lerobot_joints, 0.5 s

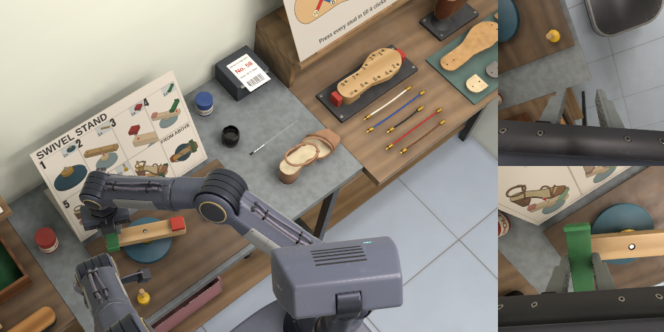R joints -30 76 -3 48 -16 66 62, 575 99 919, 0 0 -100, -42 -91 0, 29. L joints -32 17 -32 120 -15 46 77, 369 214 1022, 0 0 -100, -91 42 0, 40. Torso joints 588. Base. Camera -161 325 2590, 35 -32 -88, -62 -78 4
{"right_j1.pos": -29.9, "right_j2.pos": 76.5, "right_j3.pos": -3.0, "right_j4.pos": 48.2, "right_j5.pos": -15.7, "right_j6.pos": 66.0, "right_j7.pos": 61.8, "right_grip.pos": 26, "left_j1.pos": -32.4, "left_j2.pos": 17.4, "left_j3.pos": -32.0, "left_j4.pos": 120.2, "left_j5.pos": -15.1, "left_j6.pos": 46.4, "left_j7.pos": 77.3, "left_grip.pos": 37, "t1.pos": 588.3, "forward.pos": 0.0, "left.pos": 0.0, "turn_left.pos": 0.0}

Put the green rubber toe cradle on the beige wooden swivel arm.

{"right_j1.pos": -29.5, "right_j2.pos": 78.2, "right_j3.pos": -3.1, "right_j4.pos": 47.5, "right_j5.pos": -15.7, "right_j6.pos": 64.8, "right_j7.pos": 61.8, "right_grip.pos": 0, "left_j1.pos": -32.4, "left_j2.pos": 17.4, "left_j3.pos": -32.0, "left_j4.pos": 120.2, "left_j5.pos": -15.1, "left_j6.pos": 46.4, "left_j7.pos": 77.2, "left_grip.pos": 37, "t1.pos": 588.4, "forward.pos": 0.1, "left.pos": -0.1, "turn_left.pos": 0.0}
